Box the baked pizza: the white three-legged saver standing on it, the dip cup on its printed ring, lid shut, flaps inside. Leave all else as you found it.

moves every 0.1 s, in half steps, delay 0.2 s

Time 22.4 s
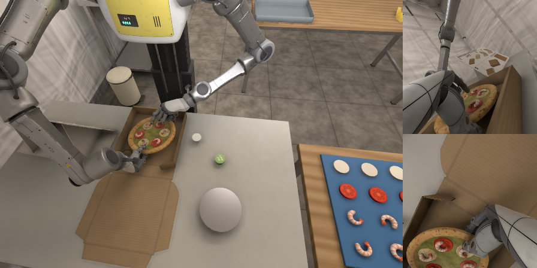C556 R435676344520540589491592461007t516536635i526557635m507560635r489563631e372574347 L450674381450581470570558542053t511497634i517402636m506453580r489456571e562630453

Rt498506498m500499500 L515502513
Rt498506498r500497499 L515500513t500498500
Rt498506498 L515498511
R499496504494500501500t499502500i499498500r500501500 L511482510t500501500
R500492508484500504500t500499501i500499500m500500499r500502500e500464492 L508458508
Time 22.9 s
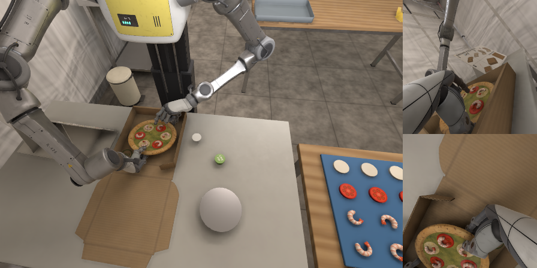C556 R435677345520540589490591461007t516537634i526559636m507560635r489561631e372575347 L453676383450582471570557542051t511495634i517402636m506453580r489456571e562629457

R503492512477500506500t500498500m500501499e505448488 L505438505
R503494514471500507500t500498500i500499499m500501500r500502500 L506430507
R501498514467500508500t500498500i500500499m500501500r500502500 L515428513e556458452
R500500510465500508500t500497500i499501499m500502500r500502500e520448491 L530428524e556444478
R500502508465500508500t499494500i500506500m500506500r500505500e527456493 L542438529e546440514
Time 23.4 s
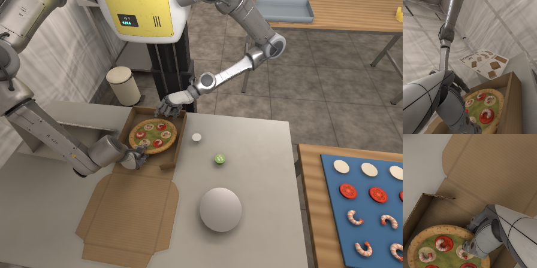C556 R435677346518556581486583445010t516535634i526560636m507562635r489564631e373566345 L456663385451582471570557542052t511496634i517402636m506453580r489456571e571623451

R500502508465500506500t499491499i499512499m500510499r500509500e539458493 L542452531e533446542
R499502502468500506500t498488499i499517498m500514499r500511500e546462495 L530470524e518464539
R496500491475498506500t498488499i499516497m500510500r500512499e538474497 Le507484519
R492498477481500505500t499496500i498512498r500509499e522484499 L502498501
R490496467484500504500t500502501i499504500r500503500e502496500
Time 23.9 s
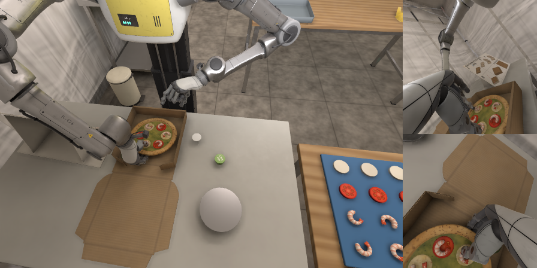C556 R435679346514578561482562424035t514524634i525576635m507575635r489576631e382554343 L465651391451582471570557542052t511496634i517402636m506453580r489456571e582610454

R491480469486500503500t501505501i500496502r500498501e486492501 Le500502500
R491450471491500504500i501493502m500499500r500496501e476468502
R491422471492500502500e478442503
R491408471r500498500
R491412471496500501500
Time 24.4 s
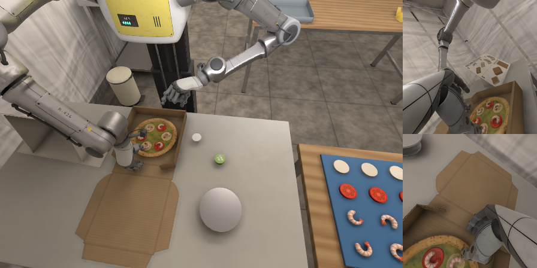C556 R433673338512585551480552417037t514524634i525578635m507577635r489579632e381549343 L465651390450582471570557542052t511496634i517402636m506453580r489456571e582609455

R494428477
R495454487
hold
R498494500
hold
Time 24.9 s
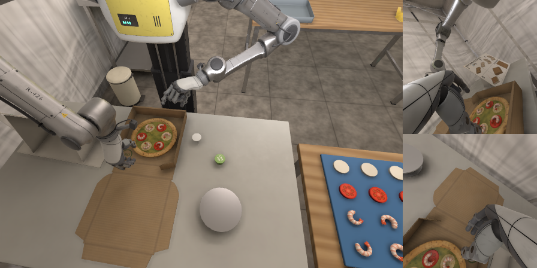C556 R432655332511587549480550416036t514525634i525577635m507577635r489577632e376534345 L465651390450582471570557542052t511496634i517402636m506453580r489456571e582609455

hold
Rt500499500i500502501m500499500
Rt498491501i498512502m499489494r500493497
Rt496478501i496524501m499477476r499478483
Rt495473500i494527499m500472456r500468462
Rt496475498i494523497m500483455r501474447
Rt498484497m501494474r502488462
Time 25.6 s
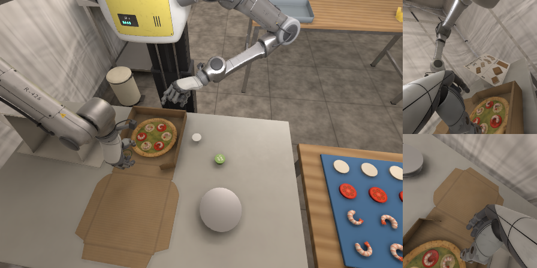C556 R432655332511586549480550416044t513516636i523589638m506565627r488568627e375534345 L465651390451582471570557542052t511496634i517402636m506453580r489456571e582609455

Ri497506498m501498490
Rm500500495r500500494
Rm500500496r500501495
hold
hold
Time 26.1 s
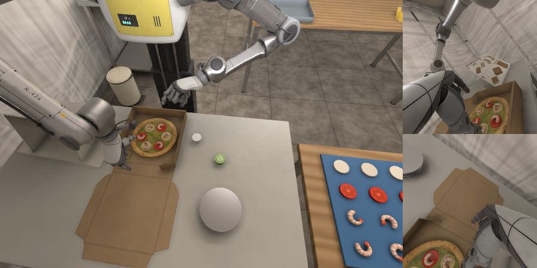C556 R432655332511586549480550416073t509490633i517612634m507546583r490543575e375534345 L465651390451582471570557542052t511496634i517402636m506453580r489456571e582609455

hold
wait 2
R489498490500510500500t501505501i500493502 L509502496506492501500t501497500i500501499
R480496478500522498500t501508501i500489502 L520506487514484505500t501494500i500504499
R471494466501532496500t502511501i500487501 L528510481518476508500i500504500
R468494462501536496500t502511500i500489500 L530512478520472507500t501494500i500506500
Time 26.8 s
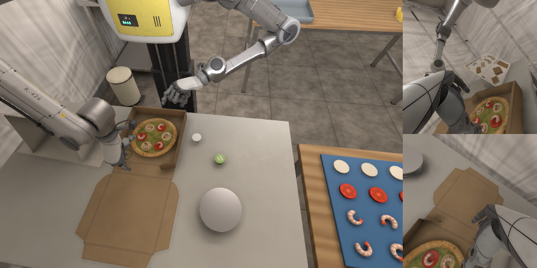C556 R431655331512586549478550416072t509491633i516611634m506547580r490544571e375534345 L466651390451582472569557544052t511496634i517402636m506453580r489456571e582609455

R467494458501540496500t502510500i500491500 L533512476525470508500m500500499r500500499
R469496458503540495500t502510500i500491500 L535512475525470508500i500504500m500500498r500500498
R469496458503540495500t502510500i500490500e478510503 L537512475523470509500m500499500r500501500
R470494460501538498500t502511500i500491500e481504505 L535512475523470509500t500498500i500504500m501500500r500501500
R468492460501538498500t500502500i500498500m500500499e479506505 L533512476525470508500t500500501i499500500m500500501r500500501
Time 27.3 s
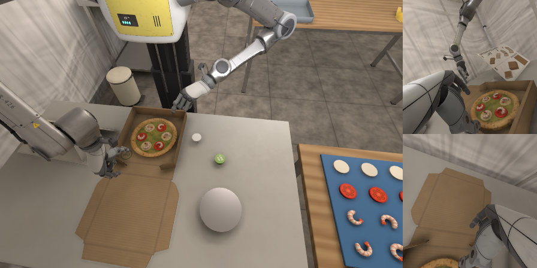C556 R425654320530585543455553428047t511507634i516593636m506547580r490544571e367537347 L474655384450584477552550569041t512488634i517409635m506453579r489456571e580608463

R468494460501540496500t500502500i500498500m500500498r500500498 L536512477524470507500
R468494460501540496500t500499500i500499500m501500500r500500501 L535510475522470507500t500501500
R470496460501538496500t500502500m500500501r500500501 L535512475522470507500
R470494460501538496500t501503500 L533512476525470508500
R470494460501540496500t500502500i500496500m499500500r500500499 L535512475525470508500
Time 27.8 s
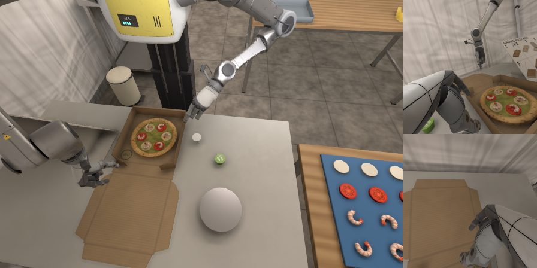C556 R418653309546583531435556449035t513515634i516585636m507547579r490544570e361538348 L484658377449584482528536589040t512488634i516410635m506453580r489457571e580607465

R470494462501540496500m500500498r500500498 L535512475524470507500
R470496462501538496500t500501500i500500499m501500500r499500500 L536512477522470507500
R470494462501538496500m500500501r500500501 L536512477522470507500
R470494462501538496500i500502500 L534512478522472507500
R470494462501540498500 L528508479520476506500
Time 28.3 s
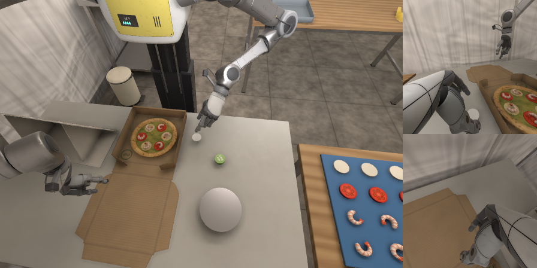C556 R411652297558580515423559475031t513517634i517581636m507547579r489543570e357542349 L493662370446583487501516599040t512488634i516410635m506453580r489456571e581607463

R472494461501540498500 L523506484515482505500
R474494461501540496500 L513502493509488502500
R472494461501538496500 L504500499
R471494464501538496500e505518497
R473494463501538496500e511514495
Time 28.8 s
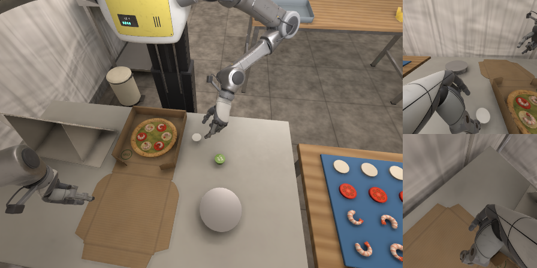C556 R404651286562578495422562504031t513518634i517584636m506547580r490544571e356545349 L500664365443582490482500598040t512488634i516410635m506453580r489456571e582607460

R478494468501532496500e509516496 Le505498488
R482496476500524498500
R489498488500514500500
hold
hold
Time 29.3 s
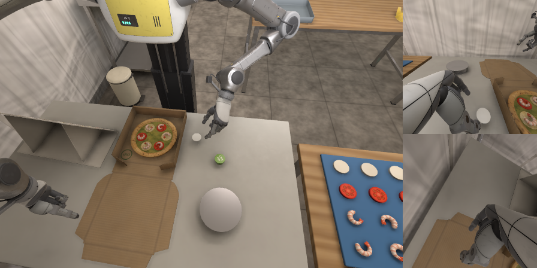C556 R398650276560577478428564528031t513518634i517584636m506547580r490544571e357549348 L500664365444582489481500598040t512488634i516410635m506453580r489456571e582607459

hold
hold
hold
L486518501t500498500i500502500
L476536502t500499500i501503500
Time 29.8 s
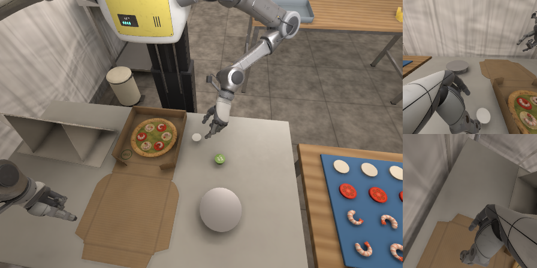C556 R398650275560577476429564529031t513518634i517584636m506547580r490544571e357549348 L500664365444582489481500598040t512488634i516410635m506453580r489456571e582607459

L469546501m500500499r500500499
L469544501t500499500i500501500m500500501r500500501
L474538502i500502500m500500499r500500499
L480530501r500500499
L484526500i500499500m500500501r500500501
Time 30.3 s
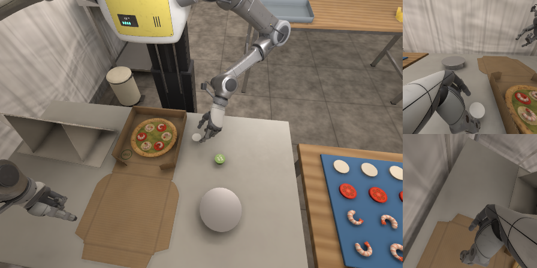C556 R398650275560577476429564529031t513518634i517584636m506547580r490544571e357549348 L494674365444582489481500598037t512487634i516413635m506453580r489457571e576615460

L484522500m500500501r500500501
L490512500
hold
L498498500
Lt500498500i500504500
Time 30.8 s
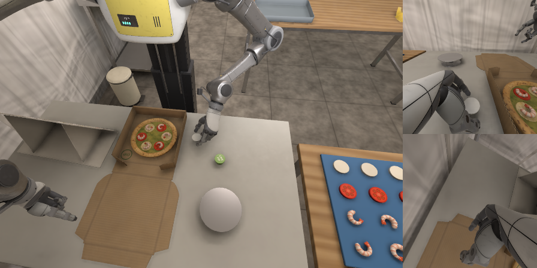C556 R397650275560577476429564529031t513518634i517584636m506547580r490544571e357549348 L490679365444582489481500598037t513486634i516412635m506453580r489456571e570621461

Lt501495500i500507500
Lt501492500i500510500
Lt501491500i500505500
Lt501493500i500505500
Lt499502500i500502500m500500499r500500499
Lt499503500i500503500m500500498r500500498
Lt500501500i500504500
